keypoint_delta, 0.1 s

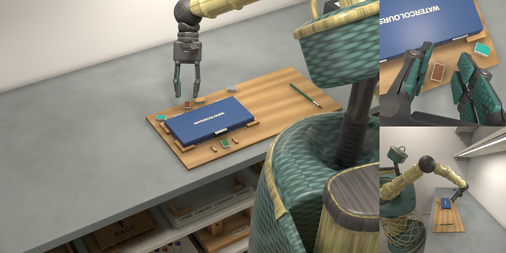R -15 996 1353, -3 85 -53, -100 1 7, 38. Camera 1827, 0 64 77, 100 1 0

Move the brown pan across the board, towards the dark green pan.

R501503499499501501499501501
